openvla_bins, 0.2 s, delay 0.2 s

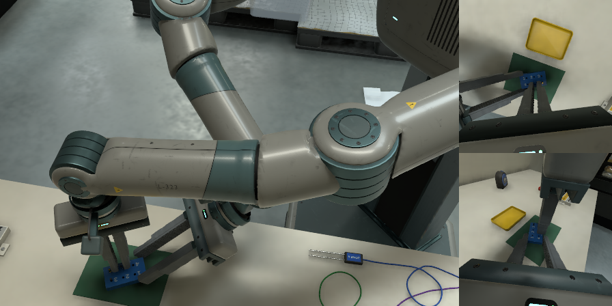R -145 191 801, -79 55 27, -28 -72 64, 39. L -189 186 798, 0 66 75, -96 22 -19, 8. Camera 750, 0 -66 -75

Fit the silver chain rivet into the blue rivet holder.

128 128 128 128 128 128 0 128 128 128 128 127 126 1
